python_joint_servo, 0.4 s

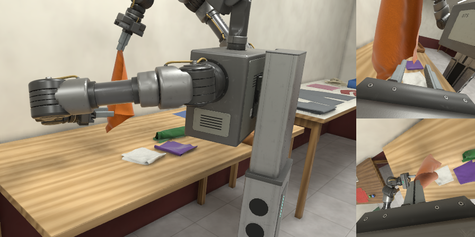R joints 136 9 -97 91 -72 29 25, 517 -1 1235, 28 24 -93, -37 -87 -34, 2. L joints 82 39 -105 85 -5 70 64, 496 102 999, -46 -88 -7, -88 47 0, 46. Torso joints 703. Base. Camera -280 1061 1346, 42 -86 -28, -89 -46 7
right.servo_j([2.366, 0.159, -1.691, 1.588, -1.252, 0.514, 0.438])
right.gripper.move(0.002)
left.servo_j([1.423, 0.683, -1.837, 1.484, -0.084, 1.219, 1.113])
left.gripper.move(0.046)
torso.move(0.703)
base.move(0.000, 0.000, 0.000)

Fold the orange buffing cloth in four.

right.servo_j([2.365, 0.159, -1.691, 1.590, -1.252, 0.513, 0.440])
right.gripper.move(0.000)
left.servo_j([1.418, 0.661, -1.847, 1.526, -0.053, 1.156, 1.131])
left.gripper.move(0.044)
